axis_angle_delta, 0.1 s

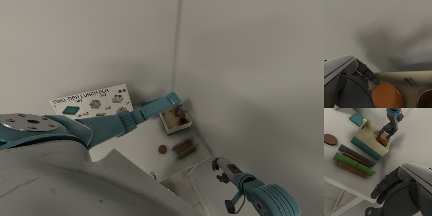R 330 -109 895, 0 0 -100, 79 61 0, 18, tips 15 30 124, 21 63 125, 4 63 125. L 604 216 843, 1 0 -100, -99 -12 -1, 39, tips 15 -9 124, 15 -84 125, 6 -43 72. Base. Head 32 48. Camera 109 42 1443, 56 36 -75, 53 -85 0

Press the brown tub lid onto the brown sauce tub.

right position: 0.0 0.0 0.0; gripper: 1.8; thumb: 0.0 -0.1 0.0; index: 0.0 0.1 0.0; middle: 0.0 0.0 0.0
left position: -1.1 -0.5 2.8; rotation: -0.58 0.81 -0.11 0.4; gripper: 4.1; thumb: 0.0 0.0 0.0; index: 0.0 -0.4 0.0; middle: 0.0 0.0 0.2
base: 0.0 0.0 0.0
head: -0.1 0.0
